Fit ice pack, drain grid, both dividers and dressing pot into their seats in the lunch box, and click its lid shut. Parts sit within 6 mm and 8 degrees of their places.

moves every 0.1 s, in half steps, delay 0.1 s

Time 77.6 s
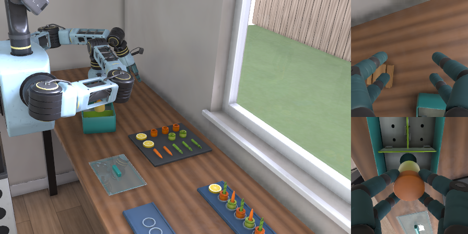C528 R431675617500600500597500525025t519479630i519520630m481518630r481481631e461631547 L462672671535591524525516404063t519540631i519461631m481461631r481540631e367628666

R499498498i501469484m501472486r501529486
Ri501469484m501472486r501529486
Ri501469484m501472486r501529486
R500498496i501469484m501472486r501529486
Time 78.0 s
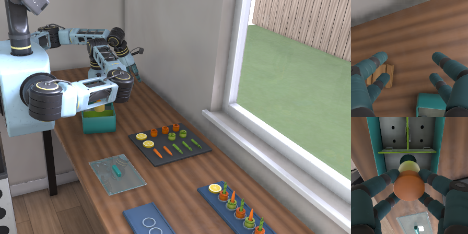C528 R431676618501600501597499525025t519479630i519520630m481518630r481481631e461631547 L462672671535591524525516404063t519540631i519461631m481461631r481540631e367628667

R501500493i501469484m501472486r501529486 L500498496
R499500489i501469484m501472486r501529486 L501496493
Ri501469484m501472486r501529486
Ri501469484m501472486r501529486
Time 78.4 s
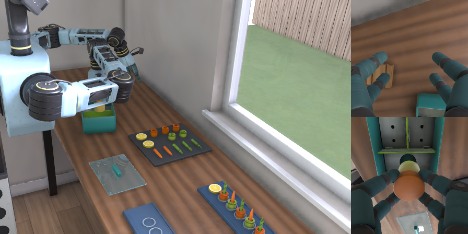C528 R431676617501600501597499525025t519479630i519520630m481518630r481481631e461631547 L462672671535591524525516404063t519540631i519461631m481461631r481540631e368628666

R500500496i501469484m501472486r501529486
Ri501469484m501472487r501529487
Ri501469484m501472487r501529487
Ri501469484m501472486r501529486
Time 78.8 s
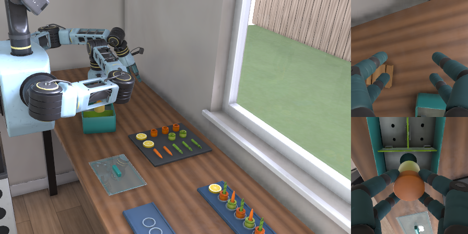C528 R431676617501600501597499525025t519479630i519520630m481518630r481481631e461631547 L463671671535591524525516404063t519540631i519461631m481461631r481540631e368628666

Ri501469484m501472486r501529486
R498502496i501469484m501472486r501529486
R496516497498500501500i501469484m501472486r501529486e498500501
R495532498i501469484m501472486r501529486
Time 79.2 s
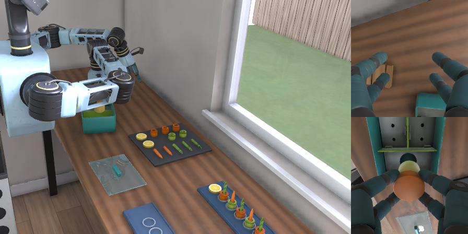C528 R431676617501600501597499525025t519479630i519520630m481518630r481481631e461631547 L463671671535591524525516404063t519540631i519461631m481461631r481540631e368628666

R496548497i501469484m501472486r501529486
R496558497498500501500i501469484m501472486r501529486
R498560496t499519492i501469484m501472486r501529486
R498556496i501469484m501472486r501529486
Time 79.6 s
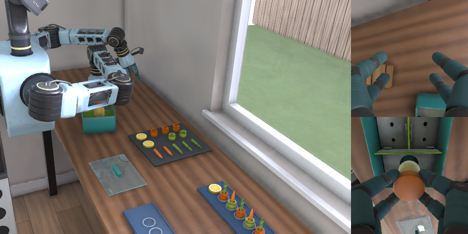C528 R431683617500600499597500525025t519479630i519520630m481518630r481481631e461634547 L462671671535591524525516404063t519540631i519461631m481461631r481540631e368628666

R498546496i501469484m501472486r501529486
R499538498i501469484m501472487r501529486
R498534496i501469484m501472487r501529486
R500530496i501469484m502472487r502529486
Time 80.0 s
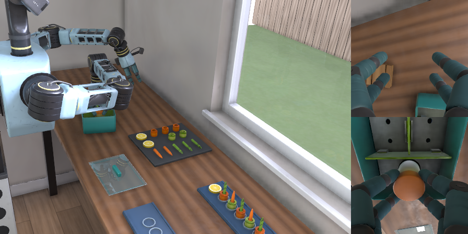C528 R430692617500600499597500525025t519479630i519520630m481518630r481481631e460638546 L463671671535591524525516404063t519540631i519461631m481461631r481540631e368628666

R501528497i501469484m502472486r502529486
R499522498i501469484m502472486r502529486
Ri501469484m502472486r502529486
R498504496i501469484m502472486r502529486
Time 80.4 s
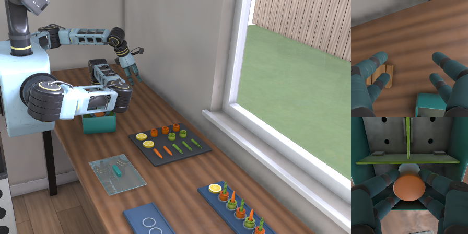C528 R431697617500600499597500525025t519479630i519520630m481518630r481481631e459640546 L463671671535591524525516404063t519540631i519461631m481461631r481540631e368628666

Ri502469484m502472486r502529486
Ri502469484m502472486r502529486
Ri502470484m502472486r502529486
Rt499516494i501474488m501476489r501525489 Lt500504500i500496500m500496500r500503500
R501500497t500507498i501488496m501489496r501511496 Lt500509500i500490500m500490500r500509500
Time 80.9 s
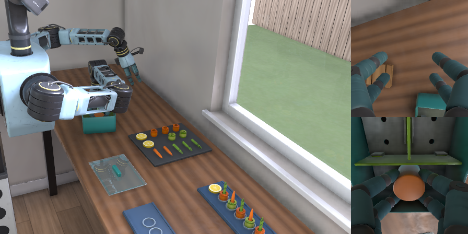C528 R430698617500600499597500525025t519479630i519520630m481518630r481481631e459641546 L462671671535591524525516404063t519540631i519460631m481460631r481540631e368628666

R501502497t500499500i500501500m500501500r500499500 Li500491500m500491500
Rt500497500i500503500m500503500r500497500
R499500498t500496500i500504500m500505500r500496500
R499488498t500485501i500514501m500518500r500484500
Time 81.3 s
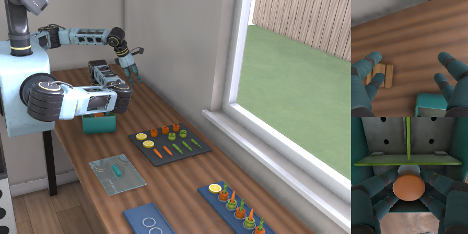C528 R431698617500600499597500525031t519476630i519523630m481521631r481478631e459641546 L462671671535591524525516404080t519549631i519452631m481452631r481548631e368628666

R499468498t499482501i500517501m500520500r500480500
R502440495504498498500t499488500i500512500m500514500r500485499
R506418490505498497500t500497500m500506500r500494500e518460496
R528418475515496495500i500501500m500501500r500500499
